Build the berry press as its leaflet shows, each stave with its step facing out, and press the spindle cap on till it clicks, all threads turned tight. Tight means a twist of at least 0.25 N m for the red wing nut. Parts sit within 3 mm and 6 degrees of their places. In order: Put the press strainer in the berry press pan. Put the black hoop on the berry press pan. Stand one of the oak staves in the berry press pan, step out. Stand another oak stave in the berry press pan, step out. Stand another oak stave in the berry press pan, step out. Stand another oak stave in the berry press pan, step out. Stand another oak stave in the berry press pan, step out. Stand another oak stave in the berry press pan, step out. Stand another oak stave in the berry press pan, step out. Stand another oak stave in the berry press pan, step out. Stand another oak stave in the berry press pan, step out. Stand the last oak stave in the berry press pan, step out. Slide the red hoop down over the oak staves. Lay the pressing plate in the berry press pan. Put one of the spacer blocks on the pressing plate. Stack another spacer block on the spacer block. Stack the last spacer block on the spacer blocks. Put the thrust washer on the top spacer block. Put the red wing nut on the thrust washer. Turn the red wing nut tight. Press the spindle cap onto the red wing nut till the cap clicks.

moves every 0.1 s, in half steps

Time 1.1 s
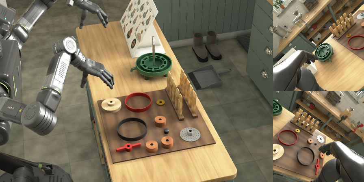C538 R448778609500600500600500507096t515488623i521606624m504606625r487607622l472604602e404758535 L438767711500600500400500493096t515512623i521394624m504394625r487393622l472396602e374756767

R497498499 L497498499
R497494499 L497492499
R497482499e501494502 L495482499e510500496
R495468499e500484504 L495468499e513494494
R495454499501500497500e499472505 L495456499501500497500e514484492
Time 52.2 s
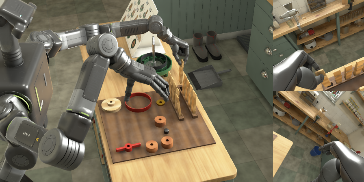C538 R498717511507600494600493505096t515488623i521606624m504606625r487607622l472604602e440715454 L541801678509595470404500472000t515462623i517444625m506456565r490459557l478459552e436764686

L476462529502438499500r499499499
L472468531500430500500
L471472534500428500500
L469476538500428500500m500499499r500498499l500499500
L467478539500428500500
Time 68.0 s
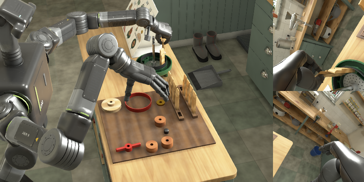C538 R498717511507600494600493505096t515488623i521606624m504606625r487607622l472604602e440715454 L522800720497591541400498498000t515464624i517446625m506455562r490457556l478458551e421755697

hold
L496494498500500500500
hold
L499496498
hold
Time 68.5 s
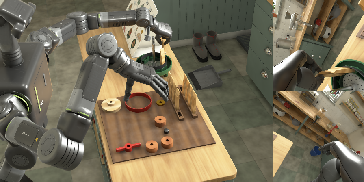C538 R497717511507600494600493505096t515488623i521606624m504606625r487607622l472604602e440715454 L522800720497591541400498498000t515464624i517446625m506455562r490457556l478458551e422755696

L501498497
L505498497499498498500
L508500498500496496500
L505504497
L499508498t502490497i501510497
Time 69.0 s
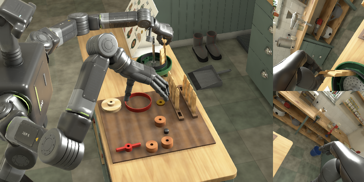C538 R498717511507600494600493505096t515488623i521606624m504606625r487607622l472604602e440715454 L524802720498591541400500496000t515464624i517445625m506455562r490457556l478458551e423756696

L496510498
L496510498
L498508497
L499508498
L497508499
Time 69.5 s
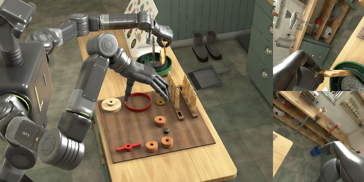C538 R498717511507600494600493505096t515488623i521606624m504606625r487607622l472604602e440715454 L524805720498591541400500496000t515464624i516445626m506455562r490457556l478458551e423757696

L497510499
L496508498
L498508497
hold
hold
Lt502491497
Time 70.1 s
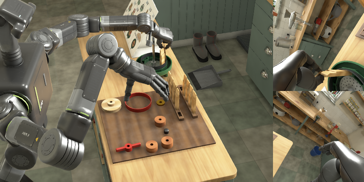C538 R498717511507600494600493505096t515488623i521606624m504606625r487607622l472604602e440715454 L524807720498591541400500496000t515464624i516445626m506455562r490457556l478458551e423758695

Lt501496499i501505499
Lt500501500i500499500
hold
Lt500501500i500498500
Lt500502500i499498500
Lt500503500i499497500
Lt500508500i499491499m500500502r500501502l500501501
Lt500506500m500501507r500502506l501502505
